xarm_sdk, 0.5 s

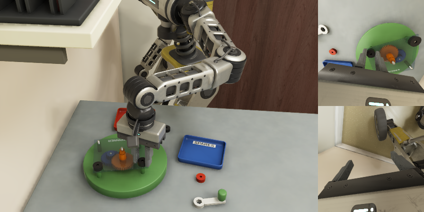R 42 -272 459, 0 0 -100, 0 100 0, 110. L 412 559 917, 0 0 -100, 65 -76 0, 24. Base. Camera 660 1136 1532, -37 -73 -58, -89 45 0
right.set_servo_cartesian([42.0, -271.6, 458.9, 179.9, 0.0, 180.0])
right.set_gripper_position(850)
left.set_servo_cartesian([411.8, 558.7, 917.3, 180.0, 0.1, 40.2])
left.set_gripper_position(186)
base.move(0.0, 0.0, 0.0)

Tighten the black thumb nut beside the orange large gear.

right.set_servo_cartesian([41.9, -271.5, 459.0, 179.9, 0.0, 180.0])
left.set_servo_cartesian([411.6, 558.9, 916.4, 180.0, 0.1, 40.2])
left.set_gripper_position(302)
